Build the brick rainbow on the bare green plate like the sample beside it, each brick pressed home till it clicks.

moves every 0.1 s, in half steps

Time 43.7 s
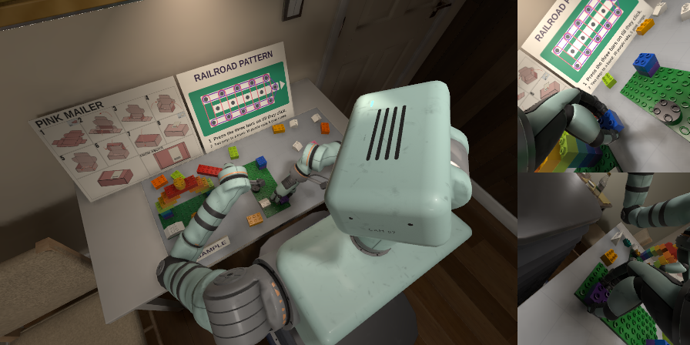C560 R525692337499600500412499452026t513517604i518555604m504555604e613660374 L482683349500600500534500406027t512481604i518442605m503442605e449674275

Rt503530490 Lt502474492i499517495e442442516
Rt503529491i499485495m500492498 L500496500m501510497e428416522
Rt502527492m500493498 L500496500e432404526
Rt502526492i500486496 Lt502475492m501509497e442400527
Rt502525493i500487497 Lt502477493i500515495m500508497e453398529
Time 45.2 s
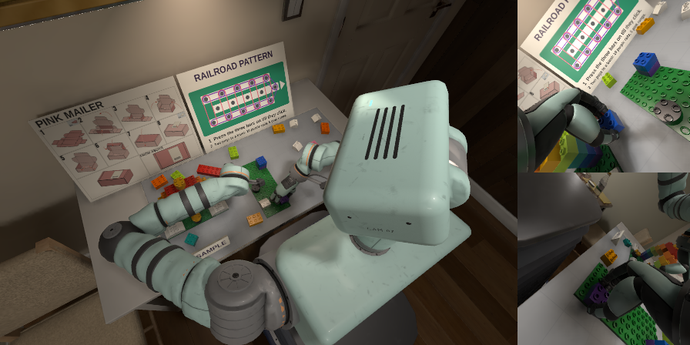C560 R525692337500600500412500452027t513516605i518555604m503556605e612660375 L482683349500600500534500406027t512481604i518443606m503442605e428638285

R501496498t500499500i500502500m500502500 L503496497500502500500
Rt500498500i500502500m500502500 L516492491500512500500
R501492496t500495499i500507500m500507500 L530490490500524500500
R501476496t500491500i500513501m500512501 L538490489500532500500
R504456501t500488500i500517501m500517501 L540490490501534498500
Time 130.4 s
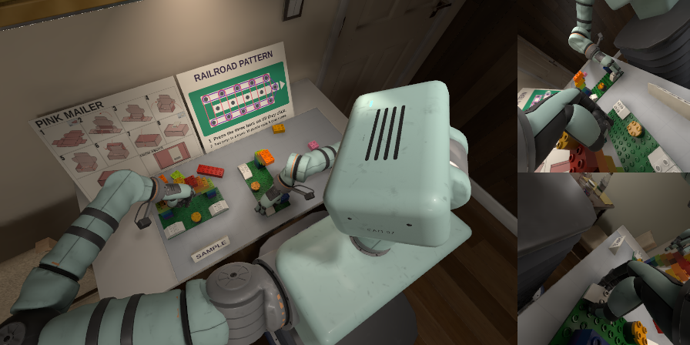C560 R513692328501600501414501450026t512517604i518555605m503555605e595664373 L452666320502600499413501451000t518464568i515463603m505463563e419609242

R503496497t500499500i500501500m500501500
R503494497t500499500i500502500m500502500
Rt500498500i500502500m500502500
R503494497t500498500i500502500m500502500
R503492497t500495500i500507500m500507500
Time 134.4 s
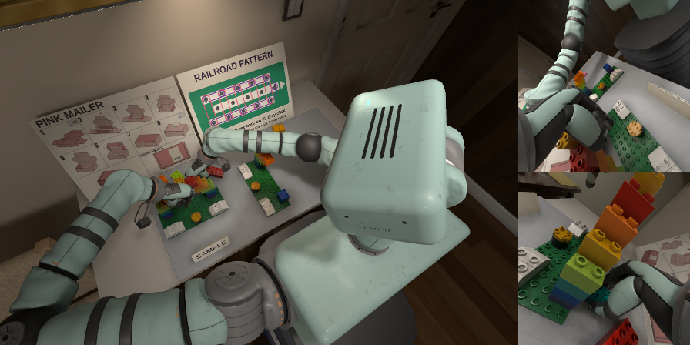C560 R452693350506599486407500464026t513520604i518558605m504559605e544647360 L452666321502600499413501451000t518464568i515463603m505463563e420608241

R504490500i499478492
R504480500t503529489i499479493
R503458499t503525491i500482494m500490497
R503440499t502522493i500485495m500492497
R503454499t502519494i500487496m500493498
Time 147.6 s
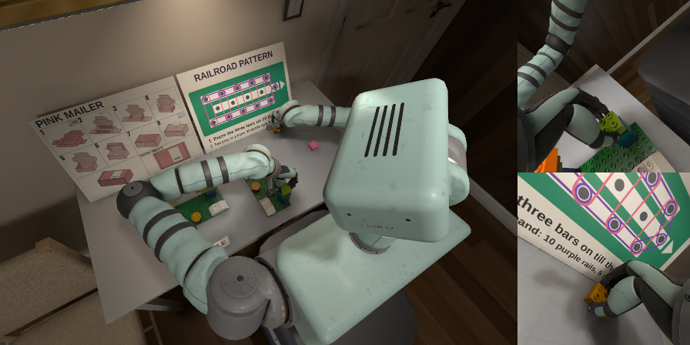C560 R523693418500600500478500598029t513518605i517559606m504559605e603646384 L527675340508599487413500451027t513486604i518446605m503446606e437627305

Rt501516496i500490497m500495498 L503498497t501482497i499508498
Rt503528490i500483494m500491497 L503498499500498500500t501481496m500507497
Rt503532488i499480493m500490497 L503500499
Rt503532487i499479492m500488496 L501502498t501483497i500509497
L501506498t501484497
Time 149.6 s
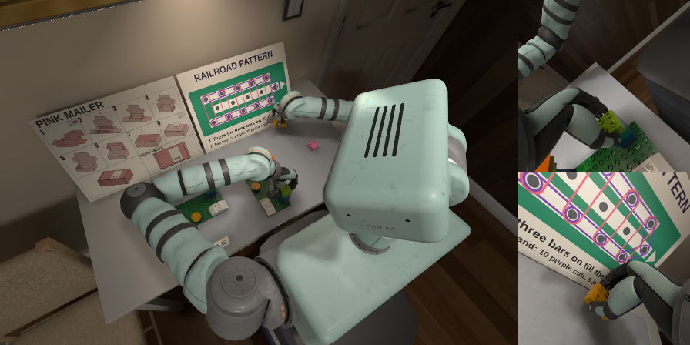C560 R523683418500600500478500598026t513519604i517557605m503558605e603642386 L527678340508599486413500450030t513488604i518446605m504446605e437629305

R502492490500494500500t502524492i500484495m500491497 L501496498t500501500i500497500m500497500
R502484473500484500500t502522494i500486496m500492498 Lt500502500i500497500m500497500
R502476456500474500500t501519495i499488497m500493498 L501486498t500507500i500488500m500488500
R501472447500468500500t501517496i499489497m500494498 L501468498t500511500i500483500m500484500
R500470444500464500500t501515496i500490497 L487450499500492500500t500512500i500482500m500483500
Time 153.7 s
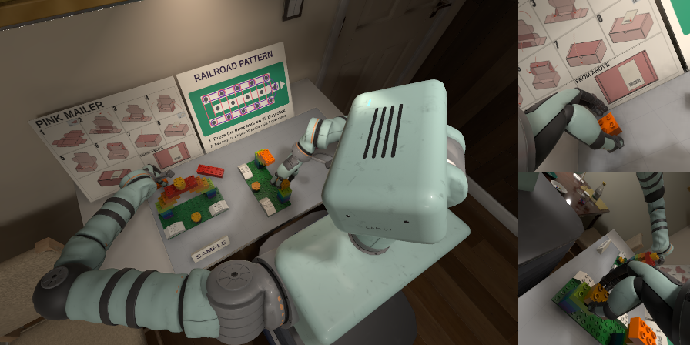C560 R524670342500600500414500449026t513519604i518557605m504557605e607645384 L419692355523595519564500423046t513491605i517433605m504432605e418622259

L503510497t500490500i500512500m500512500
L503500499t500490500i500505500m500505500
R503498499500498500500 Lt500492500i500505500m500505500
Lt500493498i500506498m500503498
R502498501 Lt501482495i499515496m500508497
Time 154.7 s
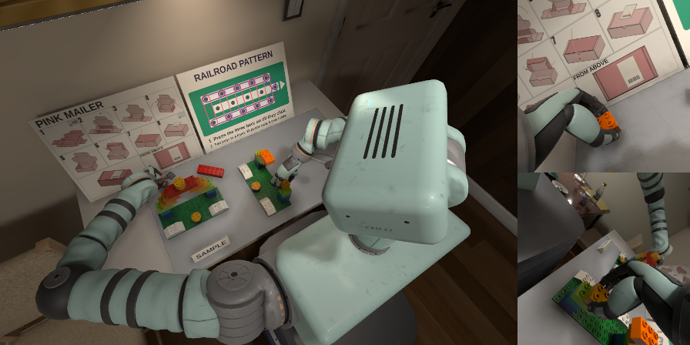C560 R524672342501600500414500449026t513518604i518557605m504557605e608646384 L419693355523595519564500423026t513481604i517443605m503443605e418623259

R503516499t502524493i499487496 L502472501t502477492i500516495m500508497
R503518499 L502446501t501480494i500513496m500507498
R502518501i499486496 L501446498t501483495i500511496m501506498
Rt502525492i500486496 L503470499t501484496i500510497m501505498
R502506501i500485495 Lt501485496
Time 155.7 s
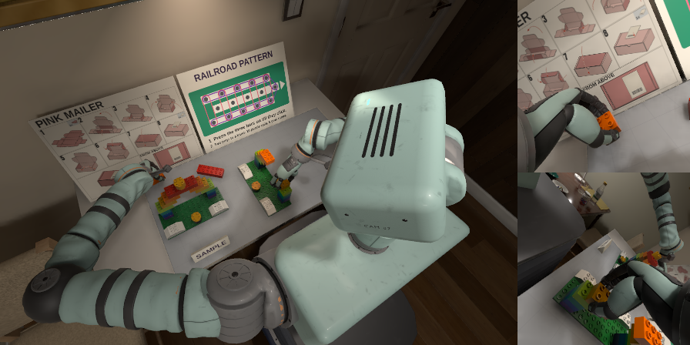C560 R524673342501600500414501449026t512518604i517557605m503557605e608646383 L419684355523596518564499423026t513481604i518443605m504442605e418617258

hold
Rt502522494i500487496m500493498
Rt502521494 Lt503473491i499517494m500510497
R502496501 Lt503476493i499515495m500509497
Lt502479495i499513497m500508498
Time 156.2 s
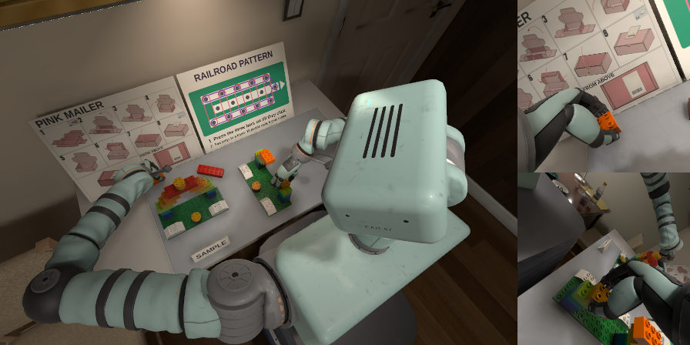C560 R524672342501600500414501449026t513518604i518557605m503557605e608646383 L419684355523596518564499423026t513482604i518444605m503443605e418617258

Lt502482495i499511497m501507498
Lt501483496
Lt501485497i500509497m501506498
Rt501516496i499490497m500494498 L503492499i500510497m500506498
R503496499t500505499i500497499m500498499 L502476501502508501500t502483496
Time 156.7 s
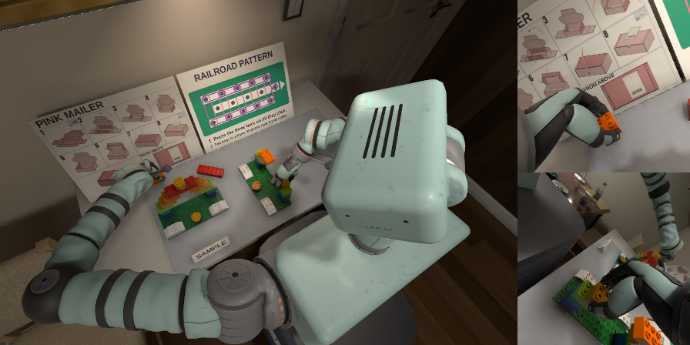C560 R524672342501600500414501449027t513518604i517557605m503557605e608646383 L419683355523596518563499423027t513483605i518444605m504443605e418617258

Rt500499500i500501500m500501500 L504456500502516501500t502480495i499511497m500507498
R503494499t500499500 L511432498500526500500t502479494i499512496
Rt500499500i500502500m500502500 L520416499498532499500t502478494i499513496m500508497
Rt500498500i500502500m500503500 L533412498500536500500
R503494499t500495500i500506500m500506500 L551418496500538500500
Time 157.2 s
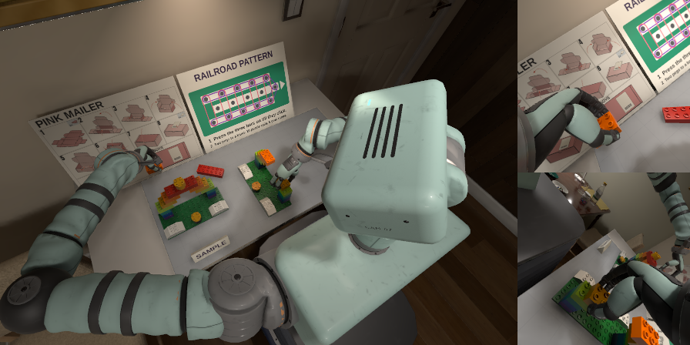C560 R524672342501600500414501449033t512515605i518560605m503560605e608646384 L424664354527596512540500408026t513482604i517444605m503443605e418608255

R503478499t500491500i500511500m500511500 L567430493500538500500
R506460502t500491500i500511500m500511500 L579444494500538500500
R522448521i500508500e522462510 L588464493501538498500
R542446542t500497500e554456504 L597480492499538497500
R561462560500502500500e581462490 L600492491498538499500
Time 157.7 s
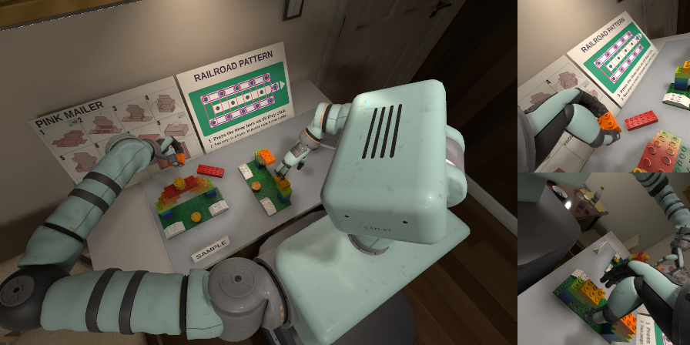C560 R530661349500600500414500449054t512506605i518572605m503572605e613637386 L447653352529596501505500400026t513482604i517444605m503444605e418605256

R573482573 L602498492500538500500
R578496577500502500500 L599502493500538500500
R579502579 L597504492500538500500e503510544
R577504579 L598506490499538497500e505508549
R575506578501502498500 L596504490499538497500e507512554
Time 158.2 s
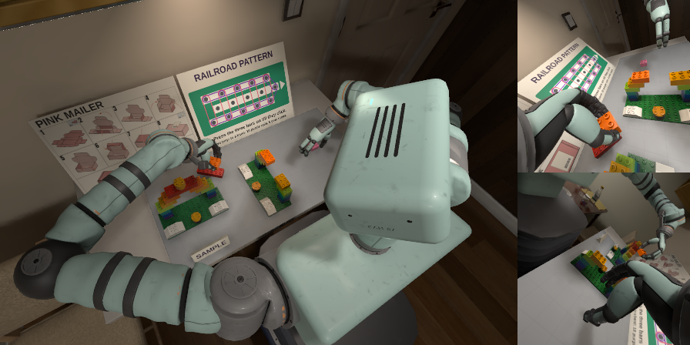C560 R551660370500600500413500450054t512506605i518572605m503572605e639629376 L474655350528596490469499405026t513482604i517444605m503444605e419607266

R574506575 L595504492500538500500e511520562
R568506569501502498500 L595506492500538500500e514522565
R554504555 L598504490501538498500
R537502538 L596504490501538498500
R521500519 L594504489500536500500
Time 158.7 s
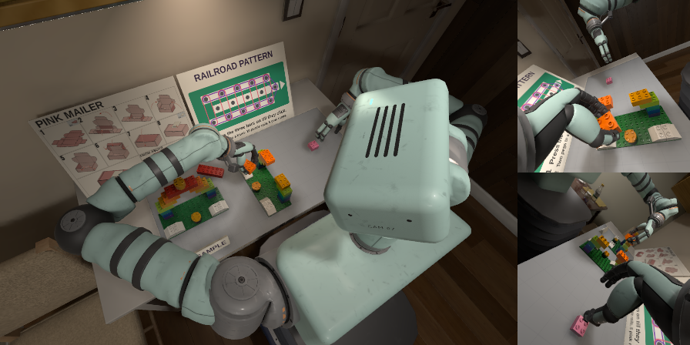C560 R565662385500600500413500451054t512506605i518572605m503572605e649624369 L500657348523596481437499422026t513482604i517444605m503444605e423612284

L596504490500536500500
L596508490500538500500
L590512489501536498500
L567524492501530498500
L541532492501522498500
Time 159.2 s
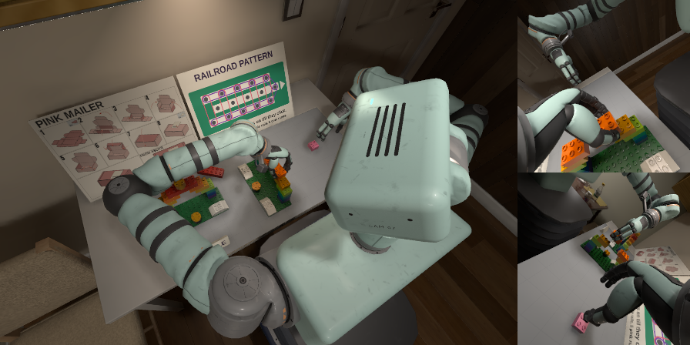C560 R566662386500600500413500451054t512506605i518572605m503572605e650623368 L522662346515595475416499446026t513482604i517444605m503444605e434617303

L519528495500512500500
L503520497
L499512497
L499508497t501479494
hold
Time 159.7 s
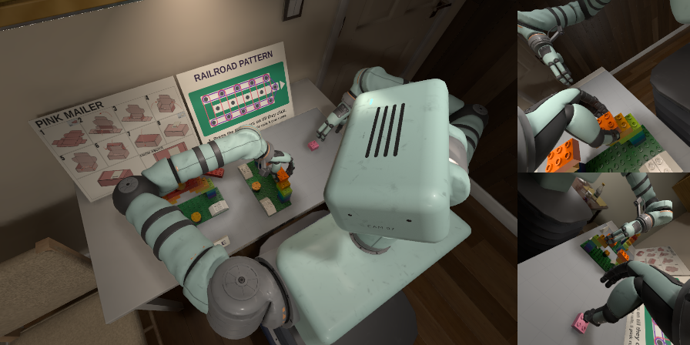C560 R565662385501600500413500451054t512506605i518572605m503572605e650623368 L524667346514595474414499449026t513482604i517444605m503444605e436622305

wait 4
R498498495 L496498494
hold
hold
R499496497
hold
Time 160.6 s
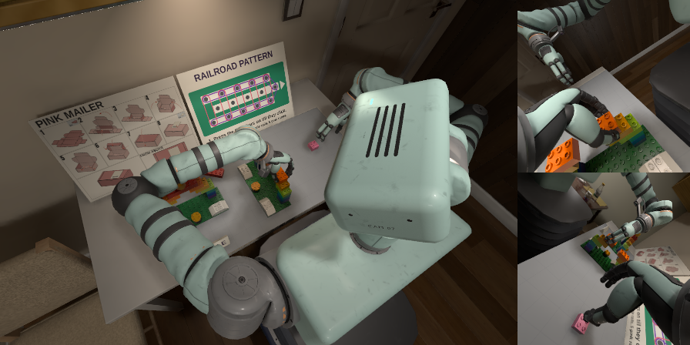C560 R565662385501600500413500451054t512506605i518572605m503572605e649623369 L523667346514596474414499448026t513482604i517444605m503443605e436622305

hold
L499494497
L499492497
hold
hold
L499500497
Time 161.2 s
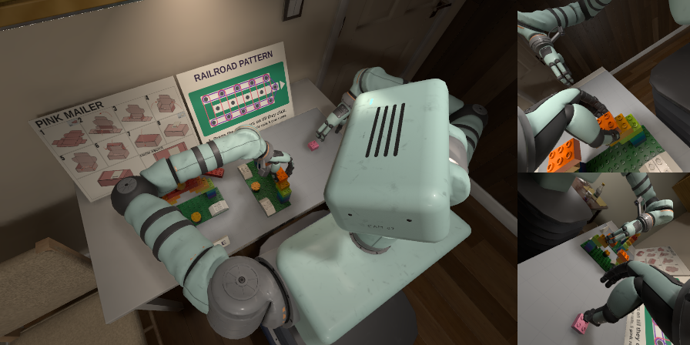C560 R565662385501600500413500451054t512506605i518572605m503572605e649623369 L523666346514596474414499448026t513482604i517444605m503443605e436621305

L499502497
L501506496
L501508496
L500510496
L500516494
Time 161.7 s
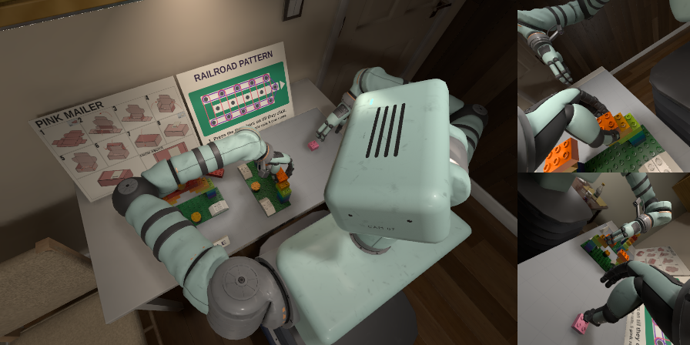C560 R565662385501600500413500451054t512506605i518572605m503572605e649623369 L523668346515596474414499448026t512483604i517444605m503444605e436623305

L501518492t501477494i500513496
L501518492
L501516492500500500500t501476493i500514496
L500510494
L499498497t502476493
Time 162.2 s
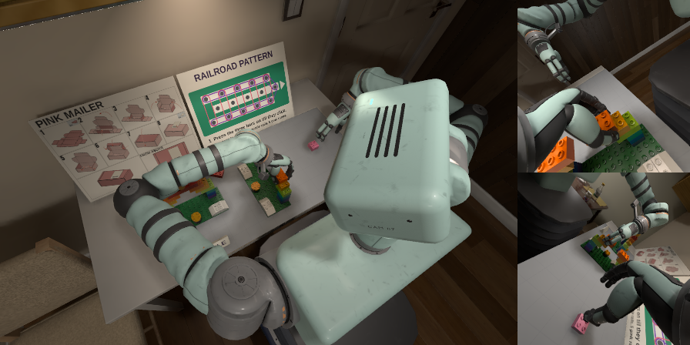C560 R565662385501600500413500451054t512506605i518572605m503572605e649623369 L523670345515596475414499448026t512483604i517445605m503444605e436624305

L498488499
L498488499
Lt502478494i500513496
Lt502479494i500512496
Lt502480495m500507498
Li499511497
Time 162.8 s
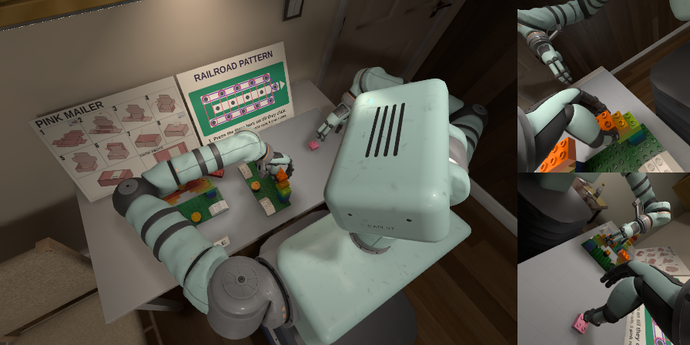C560 R565662385501600500413500451054t512506605i518572605m503572605e649623368 L523668345515596474414499448026t512483604i518444605m503443605e436623305

Ri500501500 Lt502481496i499510497m500506498
Rt500496500i500505500m500505500 L500496496t501491499i500505499m500503499
L500494496t500501500i501500500m501500500
Li501499500m500499500
Lt500501500i500498500m500498500
Lt500501500i500498500m500498500
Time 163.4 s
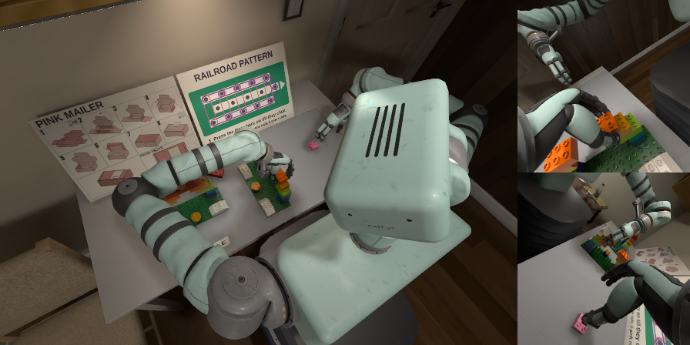C560 R565662385501600500413500451062t512502605i518577605m503577605e649623369 L523668345515596474414499448031t511485605i518442606m503442605e436623305

L499496497t500503500i500497500m500497500
R495486496502498501500 L499482497t501507500i500490500m500490500
R487470495502494501500 L499464497t501512500i500485500m500485500
R463464490503490503500 L481454505502502501500t501511500i500484500m500485500
R433470485505484504500 L452452520506506502500
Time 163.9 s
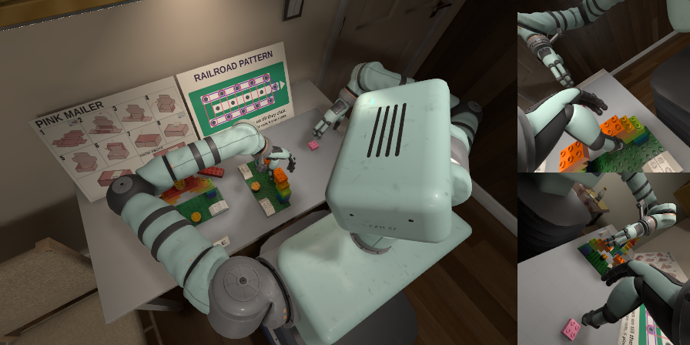C560 R560657384499600502416500446063t512502605i518577605m503577605e646623371 L520661347514596475414499449058t512497605i518426606m503426606e435619304

R409482480505480504500 L427466534506506502500
R397492478505478504500 L409488542506506502500t500501500
R395502477507478505500 L401502546507508505500
R397508478506478507500e394542536 L401508546507508505500
R398508476506480507500e393538528 L403510540507508503500
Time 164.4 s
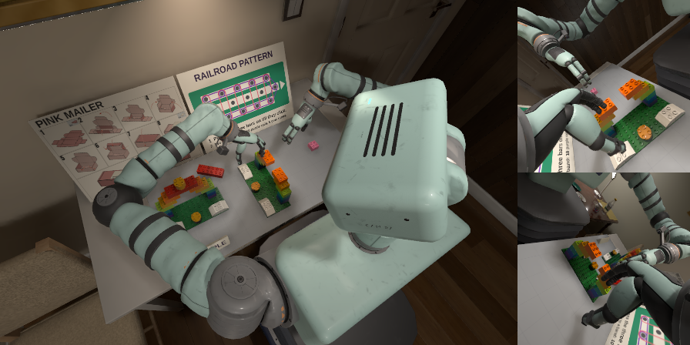C560 R535657380495600506427500431063t512502605i518577605m503577605e621632385 L498659358510597479411500455063t512498605i518423606m503424605e431619298

R398508476506480507500e391530521 L400510532509508504500
R398508476506478507500 L396510520509508505500
R397510478505478508500 L395512507507506505500
R397510478505478508500 L396512492507506505500
R397510478505478508500 L397512478507508505500
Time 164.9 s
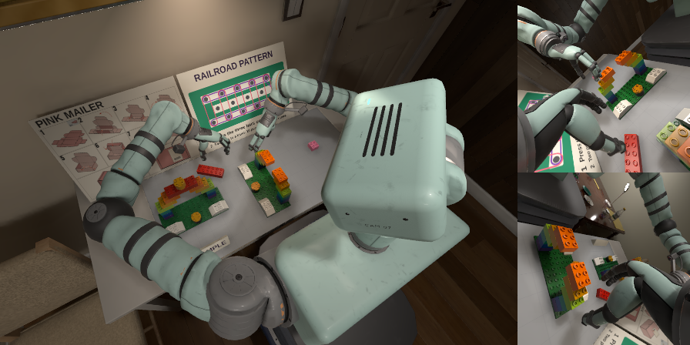C560 R503660373488599509445501417063t512502605i518577605m503577605e591637388 L466663362506599487407500462063t512498605i518423606m503424605e427621291

R399510478505480508500 L400512464507508505500
R399512478503480508500 L405512453507508503500
R401518479503478510500 L410512444507508503500e479498443
R403526480503478510500 L413514437507506505500
R410538483503480510500 L417524436507506505500
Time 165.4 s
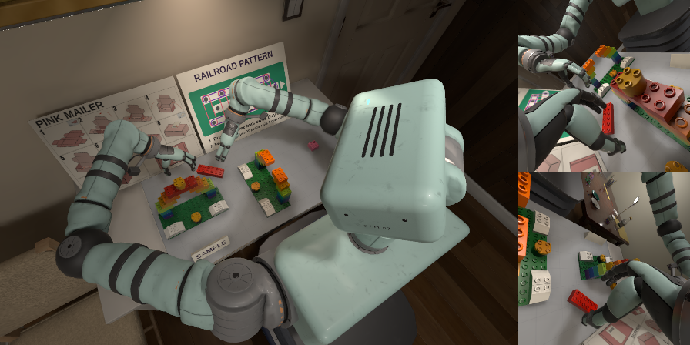C560 R475666368480598508463500407063t512502605i518577605m503577605e562638380 L440668348502600494405500468063t512498605i518423606m503424605e421622276

R418554486505480510500 L422536440507508503500
R434568488503480510500 L434550449506508502500
R456580492503480510500 L449566459506508502500
R478574496503484508500 L468564473505506504500
R494558500502490505500 L488554487503504503500
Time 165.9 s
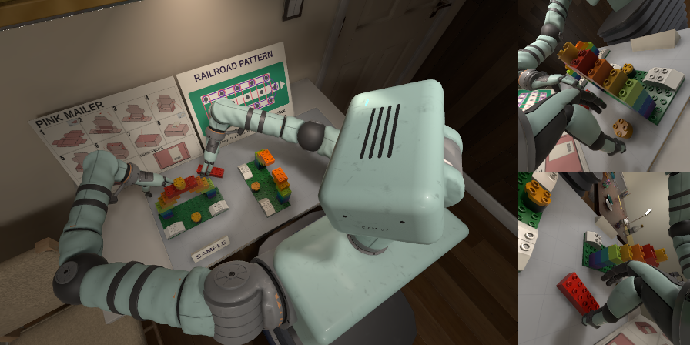C560 R460685365473596506480500402063t512502605i518577605m503577605e544640365 L424684337501600499403501475063t512498605i518423606m503424605e420628265

R502534501500494504500 L500532496
R504514500 L503510499
hold
hold
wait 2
R505496498 L504496500
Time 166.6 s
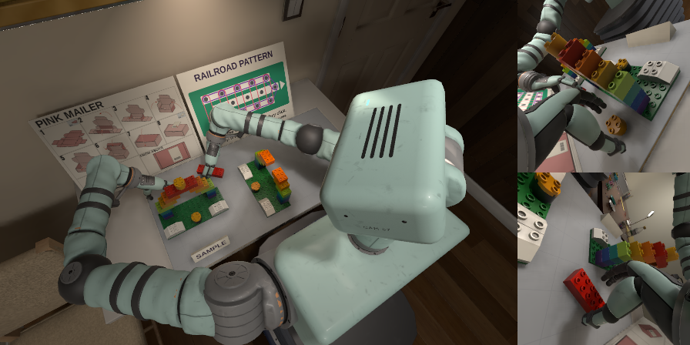C560 R460688365471596505482500402063t512502605i518577605m503577605e543641363 L424687337500600500403500475063t512498605i518423606m503424605e420631265

R509496499 L506496500
R508496501 L506494500
R506496500
hold
L503498499
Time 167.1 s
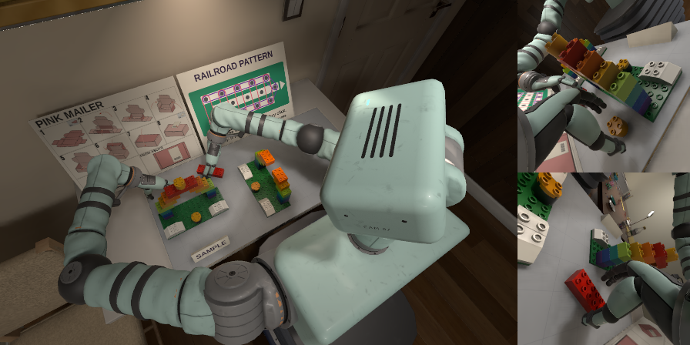C560 R461688366471596505482500402063t512502605i518577605m503577605e544642364 L425687337500600500403500475063t512498605i518423606m503424605e420631265

Rt500501500i500498500m500498500 Lm500502500
R503508497t500507500i500492500m500493500 L504510501t500494500i499506500m500507500
R504522495t500511500i500487500m500488500 L506524502500502500500t500489500i499511500m500512500
R503522497t500511500i500487500m500488500 L504524500t500489500m500512500
R505516498t500510500i500488500m500488500 L504516500t500490500i500510500m500512500
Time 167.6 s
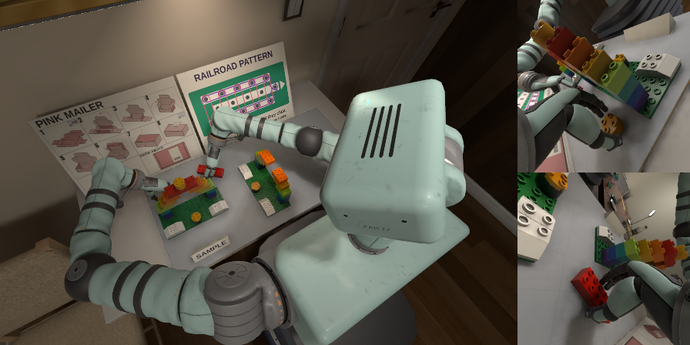C560 R461693365471596505482500402040t512512605i518564605m503565605e543643362 L425692338501600499403500476042t512489605i517433606m503435606e421633267

R505506498t500510500i500495500m500489500 L503506499t500490500i500512500
Rt500510500i500495500m500495500 Lt500490500i500506500m500506500
Rt500503500i500496500m500496500 Lt500495500i500507500m500504500
Rt501507498i500494499m501496499 Lt501498499i500504499m500502499
Rt502519494i499487496m501492497 Lt502486496i500513497m500505498
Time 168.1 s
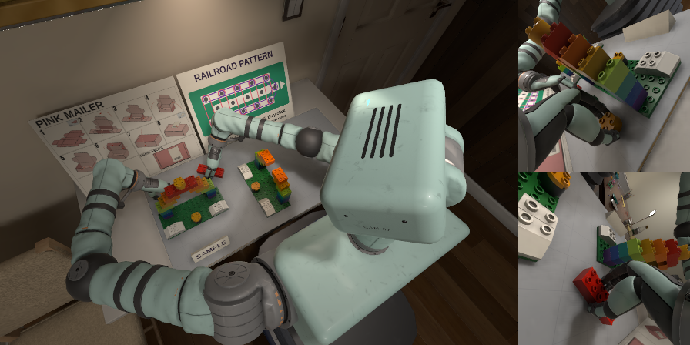C560 R461693365471596505482500402028t513518605i518558605m503558606e543643362 L425693337500600500403500476028t512482605i518442606m503443605e421634267

Rt503531488i499481493m501489495 Lt503474491i499518493m500508496
Rt503529489i499482494m500490496 Lt503472490i499519493m500508497
R503494497t503530489i500480493m500488496 Lt503472490i499520493m500509497
R503490497 L504490500
R505484498t502528490i499482494m500489496 L503484499t502474491m501508498
